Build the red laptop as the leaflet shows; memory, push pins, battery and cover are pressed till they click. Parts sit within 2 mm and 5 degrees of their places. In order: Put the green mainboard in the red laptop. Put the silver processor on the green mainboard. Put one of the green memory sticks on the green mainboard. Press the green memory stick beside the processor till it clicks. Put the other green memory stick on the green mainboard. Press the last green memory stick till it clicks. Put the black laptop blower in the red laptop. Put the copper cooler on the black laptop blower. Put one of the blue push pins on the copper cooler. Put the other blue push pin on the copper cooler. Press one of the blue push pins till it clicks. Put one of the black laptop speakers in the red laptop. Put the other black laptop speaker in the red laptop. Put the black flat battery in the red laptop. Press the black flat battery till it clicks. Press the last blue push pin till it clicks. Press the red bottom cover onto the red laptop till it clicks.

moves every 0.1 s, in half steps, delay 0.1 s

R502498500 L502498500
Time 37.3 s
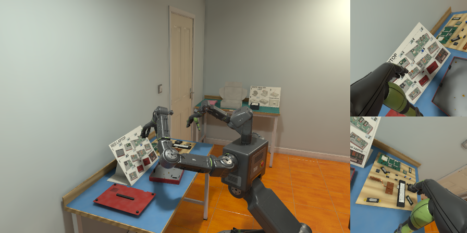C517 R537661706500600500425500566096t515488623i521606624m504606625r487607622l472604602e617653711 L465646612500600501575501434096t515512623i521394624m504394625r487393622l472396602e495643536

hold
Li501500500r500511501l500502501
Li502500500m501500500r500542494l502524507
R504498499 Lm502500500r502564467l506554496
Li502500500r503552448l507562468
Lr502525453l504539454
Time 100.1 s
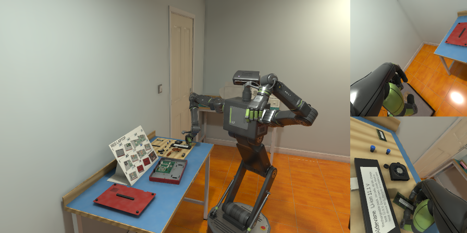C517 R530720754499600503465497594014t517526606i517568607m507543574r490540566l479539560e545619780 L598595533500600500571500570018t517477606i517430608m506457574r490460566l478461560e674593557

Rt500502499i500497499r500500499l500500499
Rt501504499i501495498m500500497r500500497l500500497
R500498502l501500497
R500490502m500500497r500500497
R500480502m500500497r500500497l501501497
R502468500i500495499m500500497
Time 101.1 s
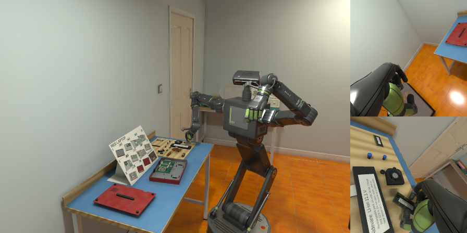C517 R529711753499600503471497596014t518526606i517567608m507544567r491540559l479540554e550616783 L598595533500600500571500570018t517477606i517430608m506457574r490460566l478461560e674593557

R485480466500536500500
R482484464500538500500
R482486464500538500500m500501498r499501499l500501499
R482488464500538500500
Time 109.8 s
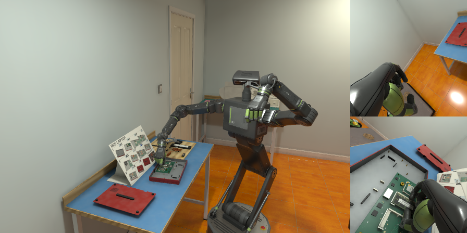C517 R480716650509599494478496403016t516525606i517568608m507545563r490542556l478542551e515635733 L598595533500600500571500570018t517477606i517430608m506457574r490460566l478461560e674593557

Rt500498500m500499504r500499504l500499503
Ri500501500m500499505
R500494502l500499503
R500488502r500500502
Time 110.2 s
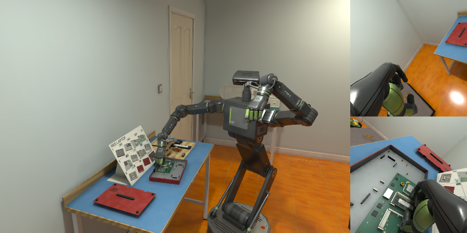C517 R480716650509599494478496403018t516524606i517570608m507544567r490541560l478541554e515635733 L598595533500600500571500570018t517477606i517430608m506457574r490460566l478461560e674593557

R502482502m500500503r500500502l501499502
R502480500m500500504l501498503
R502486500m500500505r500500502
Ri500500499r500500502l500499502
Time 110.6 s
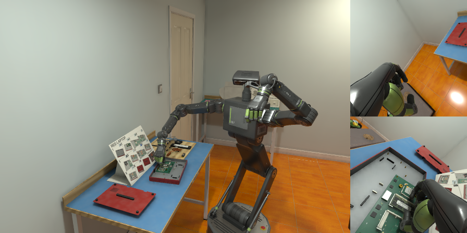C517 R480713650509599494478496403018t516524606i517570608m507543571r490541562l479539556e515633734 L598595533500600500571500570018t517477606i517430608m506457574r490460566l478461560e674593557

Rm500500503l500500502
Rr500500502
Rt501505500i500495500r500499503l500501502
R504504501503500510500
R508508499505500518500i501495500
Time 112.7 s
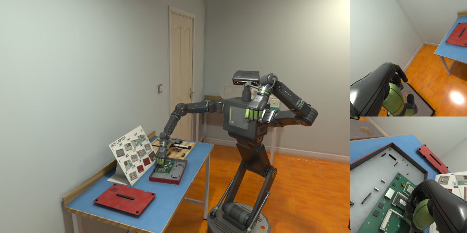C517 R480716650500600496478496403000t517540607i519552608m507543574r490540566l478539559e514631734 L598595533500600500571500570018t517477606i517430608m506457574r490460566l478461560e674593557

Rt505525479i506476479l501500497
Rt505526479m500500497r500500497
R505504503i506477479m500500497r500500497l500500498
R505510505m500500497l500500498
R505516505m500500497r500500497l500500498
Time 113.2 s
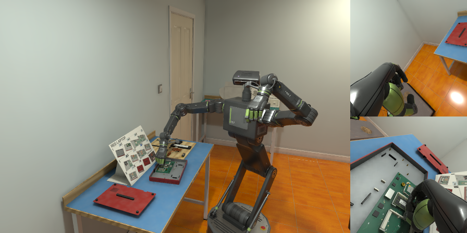C517 R480716650500600496478496403000t517541606i519550607m507543570r491540562l479539556e514631734 L598595533500600500571500570018t517477606i517430608m506457574r490460566l478461560e674593557

R507522507m500500497r500500497l500501498
R507528509m500500497l500501498
R507532509m500500497r499501498l500501498
R508536511m500500497r499501498l500501498
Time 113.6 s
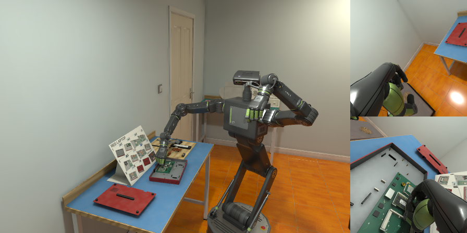C517 R480716650499600494478494403000t517541605i520550607m507544566r491540559l479540553e514632734 L598595533500600500571500570018t517477606i517430608m506457574r490460566l478461560e674593557

Rm500501498
Rm500501498r500501499
R505526509l500501499
R505518507r500502499
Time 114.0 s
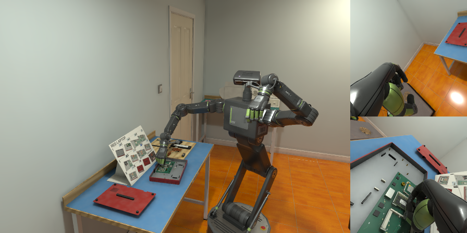C517 R480717650499600494478494403000t517541605i520551606m507544563r490541557l478541552e514633734 L598595533500600500571500570018t517477606i517430608m506457574r490460566l478461560e674593557

R503510506
R503504504
R503502504r500501499
hold
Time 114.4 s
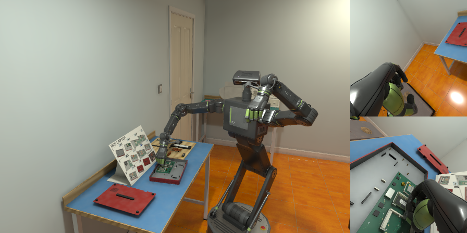C517 R480717650500600496478496403000t517541606i519551607m507545563r490542556l478542551e514632734 L597595533500600500571500570018t517477606i517430608m506457574r490460566l478461560e674593557

hold
hold
R501484504i506477480
R501462504t503516488i503486488m500500502r500499502l500499501
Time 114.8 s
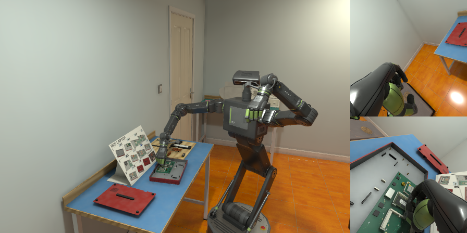C517 R480716650500600496478496402000t517542606i519551607m507545563r490543556l478542551e514632734 L598595533500600500571500570018t517477606i517430608m506457574r490460566l478461560e674593557

R501442508500496500500t500497499i499506498m499499507r500498507l501498505
R501436518500488500500t499482500i497522500m499500508r500498506
R497448535500478500500t499478502i497523501m499499509r500499508l500499504
R495468549500468500500t499483502
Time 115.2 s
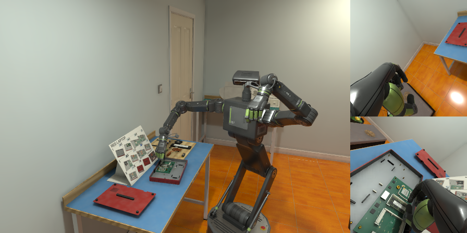C517 R480704654500600496487496401013t517528606i517568607m506544571r490541562l479540556e515627740 L598595533500600500571500570018t517477606i517430608m506457574r490460566l478461560e674593557

R494482557500462500500t500491501r500499503l500500502
R495484559500460500500r500500501
R495486559500460500500t500498499l500500502
R495488559500462500500
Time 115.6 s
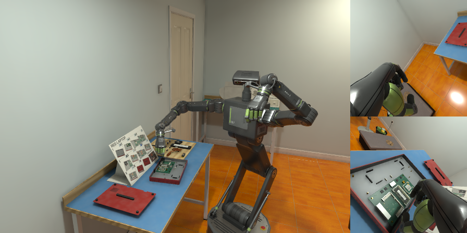C517 R479701666501600496515496401024t517520607i517574607m506543574r490540566l478540558e517628745 L597595533500600500571500570018t517477606i517430608m506457574r490460566l478461560e674593557

R495490559502462500500
R495492559502462500500
R495492559500462500500l501499501
R495494559500460500500
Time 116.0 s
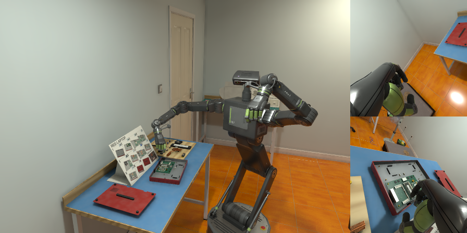C517 R477699679502600497542496409024t516520606i517574607m506543574r490540566l478540559e518629746 L598595533500600500571500570018t517477606i517430608m506457574r490460566l478461560e674593557

R495492559502460500500
R495494559502462500500
R495494559500462500500
R495496559500462500500
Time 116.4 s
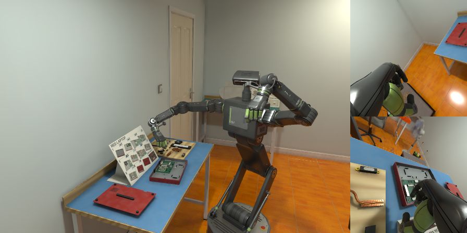C517 R476698692503600497566496425024t516520606i517574607m506543574r490540566l479539559e517630743 L597595533500600500571500570018t517477606i517430608m506457574r490460566l478461560e674593557

R495496559502462500500
R497496559502462500500
R497496559502460500500
R495496559500460500500
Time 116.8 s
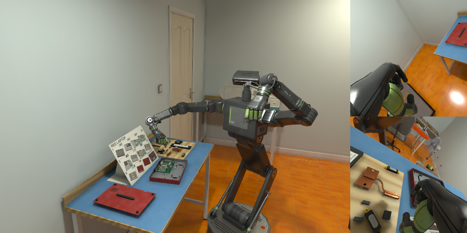C517 R474698704503600498585496447024t516520606i517574607m506543574r490540566l479539559e516630740 L597595533500600500571500570018t517477606i517430608m506457574r490460566l478461560e674593557

R494496557500462500500
R495498559502462500500
R497498559502462500500
R497498559500462500500
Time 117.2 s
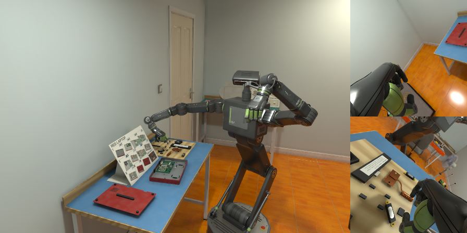C517 R472698717504600499596496473024t516520606i517574607m506543574r490540566l479539559e515631735 L597595533500600500571500570018t517477606i517430608m506457574r490460566l478461560e674593557

R497498559500462500500
R495500559502462502500
R495500559502460502500
R497500559500460500500
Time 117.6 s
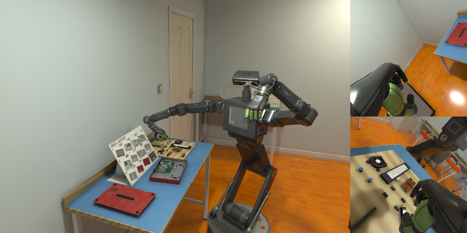C517 R471698728503600500600497497024t516520606i517574607m506543574r490540566l479539559e514631734 L597595533500600500571500570018t517477606i517430608m506457574r490460566l478461560e674593557

R497500559500462500500
R495500559500462500500
R495502559500462500500
R497502559500462500500
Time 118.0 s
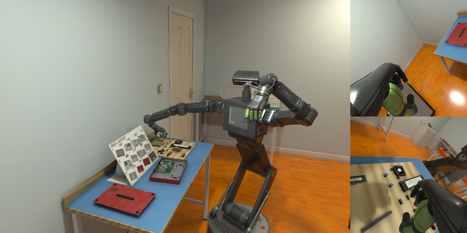C517 R469699743504600501596496529024t516520606i517574607m506543574r490540566l479539559e515630736 L597595533500600500571500570018t517477606i517430608m506457574r490460566l478461560e674593557

R497504559502462500500
R497504559500462502500
R497504559500462500500
R495504559500462500500
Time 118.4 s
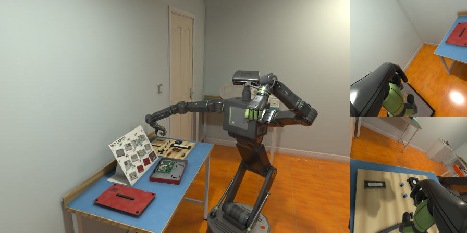C517 R468700756503600502583497555024t516520606i517574607m506543574r490540566l479539559e517629743 L597595533500600500571500570018t517477606i517430608m506457574r490460566l478461560e674593557

R494508557500460500500
R496508557500462502500
R496510557502462502500
R496510557502462500500e514486528
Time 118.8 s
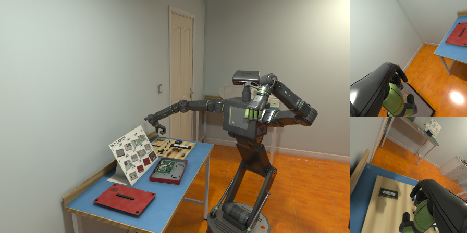C517 R467703768502600503564497577024t516520606i517574607m506543574r490540566l479539559e520627751 L597595533500600500571500570018t517477606i517430608m506457574r490460566l478461560e674593557

R496514553500464500500e512492525
R497516547500468500500
R498516539500474500500
R500512526500480502500
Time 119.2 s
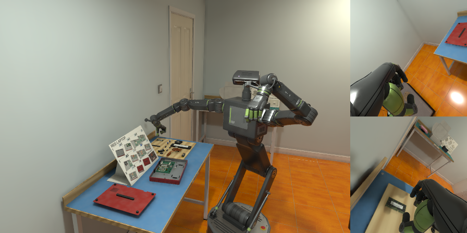C517 R466707778502600503544496590024t516520606i517574607m506543574r490540566l479539559e523626756 L597595533500600500571500570018t517477606i517430608m506457574r490460566l478461560e674592557

R502504514500490502500
hold
R502498500500500500500
hold
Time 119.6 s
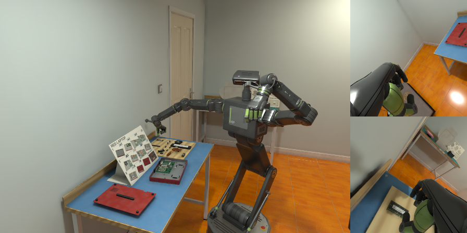C517 R465708780501600503540497592024t516520606i517574607m506543574r490540566l479539559e524626757 L597595533500600500571500570018t517477606i517430608m506457574r490460566l478461560e674593557

hold
hold
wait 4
R503516495
R503538491500498500500
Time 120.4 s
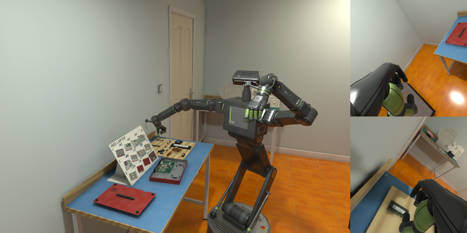C517 R465708780502600503540497592024t516520606i517574607m506543574r490540566l479539559e523627756 L597595533500600500571500570018t517477606i517430608m506457574r490460566l478461560e674592557

R501542492
R499534496
R502528500
R504524499
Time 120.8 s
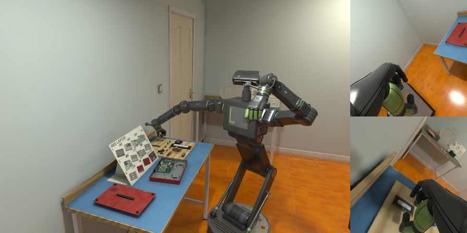C517 R465717779502600503539496592024t516520606i517574607m506543574r490540566l479539559e521632752 L597595533500600500571500570018t517477606i517430608m506457574r490460566l478461560e674593557

R502512500
R502502500
Rt501500500
hold
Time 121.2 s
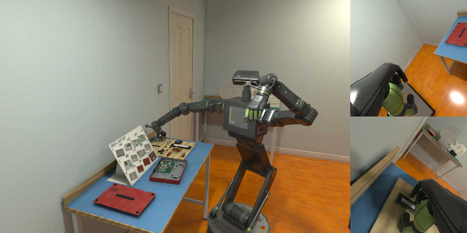C517 R465720779502600503539497592024t516519606i517574607m506543574r490540566l479539559e521634750 L597595533500600500571500570018t517477606i517430608m506457574r490460566l478461560e674593557

hold
R502498500
R502500500
Rt500500501
Rt500499501
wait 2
Rt500504500i500495500
R502498500
hold
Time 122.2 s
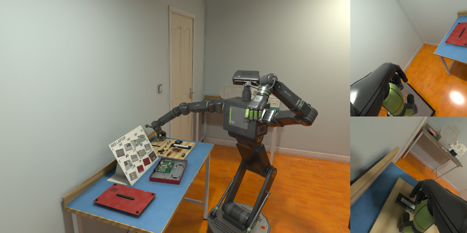C517 R465720779502600503539497592021t517521606i517571607m506543574r490540566l479539559e521634750 L597595533500600500571500570018t517477606i517430608m506457574r490460566l478461560e674593557

Ri501495500
Rt500503500
Ri500495500
Rt500503500i500495500
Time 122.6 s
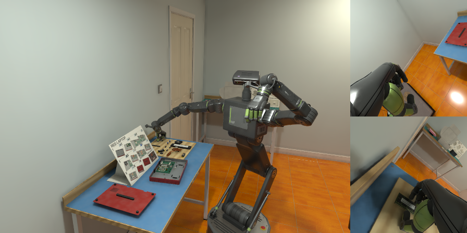C517 R465720779502600503539497592015t517525606i518566607m506543574r490540566l479539559e521634750 L597595533500600500571500570018t517477606i517430608m506457574r490460566l478461560e674593557

Rt500503500i500495500
Rt500501499i500499499
Rt501503499i501497498m500500498r500500498l500500498
Rt500504498i501496497m501500497r500500497
Rt500505499i501494498l501500497
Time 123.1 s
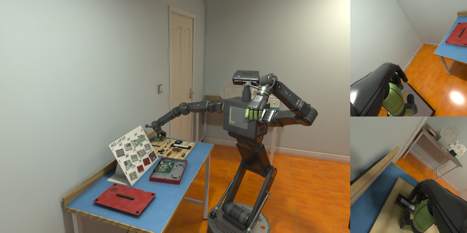C517 R465720779502600503539497592014t517526606i518566608m506543572r490540564l479539558e521634750 L597595533500600500571500570018t517477606i517430608m506457574r490460566l478461560e674593557

R502496502t500504499m500500497r500500497
R502488502m500500497r500500497l501501498
R502480500m500500497l500500498
R502470500t500504498m500500497r500500497l500500498
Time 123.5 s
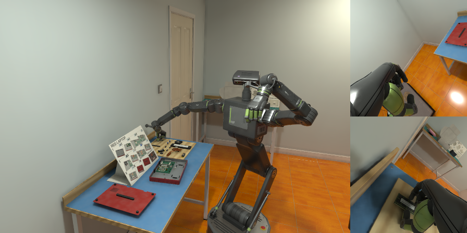C517 R465718779502600503539497592014t517526607i517566608m506543569r490540561l479540555e521632752 L597595533500600500571500570018t517477606i517430608m506457574r490460566l478461560e674593557

R503464495
R505456481m500500497r500501497l500501498
R508452460500498500500
R514456433502496500500
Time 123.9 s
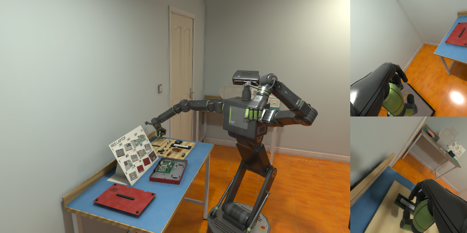C517 R466710775502600503539496592014t517526607i517566608m506543565r491541558l479540553e523627756 L597595533500600500571500570018t517477606i517430608m506457574r490460566l478461560e674593557

R517466412502496500500m500501498r499501498l500501498
R517474400500496500500
R519480398500496500500
R519484396502496500500
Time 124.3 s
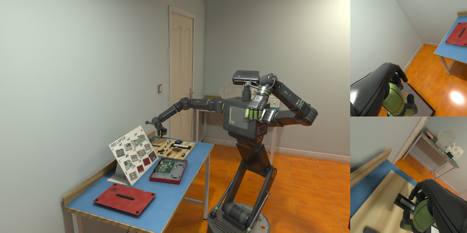C517 R469704757501600504536496593015t517526607i517566608m506544564r490542556l478541551e523624757 L597595533500600500571500570018t517477606i517430608m506457574r490460566l478461560e674592557

R519486396502496498500m500501499r500502499l500501500e478492461
R519488396500496498500
R517490396500496500500
R519494398502496500500
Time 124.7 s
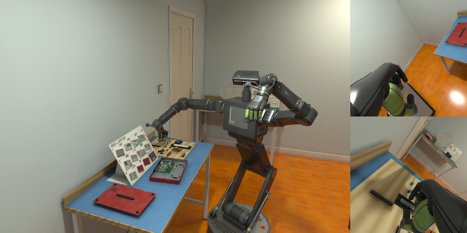C517 R472702735502600505533494594015t517526607i517566608m506545563r490543556l478542551e519623750 L597595533500600500571500570018t517477606i517430608m506457574r490460566l478461560e674593557

R519494398502496498500
R519496398500496498500
R519496396500496500500
R519498398500496500500
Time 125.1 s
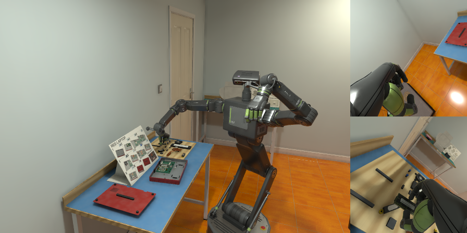C517 R476701710502600507529493595015t517526607i517566608m506545563r490543556l478542551e513624734 L597595533500600500571500570018t517477606i517430608m506457574r490460566l478461560e674593557

R517500396500494500500
R517502398
R519502398500496500500e495506410
R519504398500496498500e499498397
